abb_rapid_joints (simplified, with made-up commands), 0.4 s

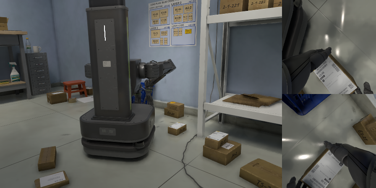R joints 93 20 -127 80 -69 57 -103, 481 -71 157, -64 34 -69, 61 -32 -73, 23, tips 58 74 73, 26 106 94, 5 113 99, -17 106 95, -38 90 83. L joints 87 9 -118 101 -109 59 69, 439 -47 154, 62 -37 -70, 60 -36 72, 18, tips 51 -79 70, 27 -106 94, 5 -112 100, -17 -106 95, -39 -92 82. Torso joints 56. Base. Camera -1275 -450 673, 95 22 -22, 22 -98 -3
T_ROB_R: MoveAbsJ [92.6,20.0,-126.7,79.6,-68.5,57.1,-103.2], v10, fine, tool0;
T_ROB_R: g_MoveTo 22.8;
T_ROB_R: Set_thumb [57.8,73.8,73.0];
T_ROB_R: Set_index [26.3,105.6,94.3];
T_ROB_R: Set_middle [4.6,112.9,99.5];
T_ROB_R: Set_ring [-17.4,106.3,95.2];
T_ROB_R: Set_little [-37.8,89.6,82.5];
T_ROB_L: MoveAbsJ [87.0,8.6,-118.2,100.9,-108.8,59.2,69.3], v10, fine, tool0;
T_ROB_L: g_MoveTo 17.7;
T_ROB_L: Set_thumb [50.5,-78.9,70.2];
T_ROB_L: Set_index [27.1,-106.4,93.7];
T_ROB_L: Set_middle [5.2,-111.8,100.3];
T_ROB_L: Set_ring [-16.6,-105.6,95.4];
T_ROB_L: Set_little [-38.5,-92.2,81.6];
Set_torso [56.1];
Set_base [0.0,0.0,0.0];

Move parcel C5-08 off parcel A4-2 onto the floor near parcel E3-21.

T_ROB_R: MoveAbsJ [82.7,18.7,-126.5,69.0,-69.3,53.9,-108.8], v150, fine, tool0;
T_ROB_R: g_MoveTo 8.2;
T_ROB_R: Set_thumb [57.8,73.6,73.1];
T_ROB_R: Set_index [25.4,97.6,98.8];
T_ROB_R: Set_middle [5.3,111.1,100.4];
T_ROB_R: Set_ring [-17.0,102.9,97.6];
T_ROB_R: Set_little [-35.3,82.0,86.4];
T_ROB_L: MoveAbsJ [76.6,4.1,-118.6,87.5,-115.0,55.4,64.7], v150, fine, tool0;
T_ROB_L: g_MoveTo 2.5;
T_ROB_L: Set_thumb [50.8,-78.6,70.5];
T_ROB_L: Set_index [25.1,-99.0,97.6];
T_ROB_L: Set_middle [5.2,-102.1,105.0];
T_ROB_L: Set_ring [-16.0,-97.8,99.6];
T_ROB_L: Set_little [-39.0,-92.9,79.9];
Set_torso [57.0];
